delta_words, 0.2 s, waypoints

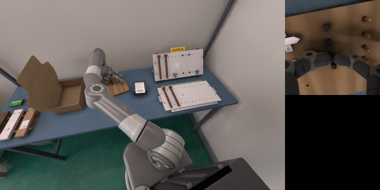R -290 716 702, 12 99 3, 97 -12 20, 5, tips 0 -16 157, 30 102 173, 0 12 159, -30 106 171. Base. Head -23 53. Camera 747, 0 79 61, 100 0 0

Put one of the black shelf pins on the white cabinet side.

R right 17 up 25 away 4 tipaway 4 tipleft 2 close 5t500510494i500493503m500484491r500496502 B500500500 E501500
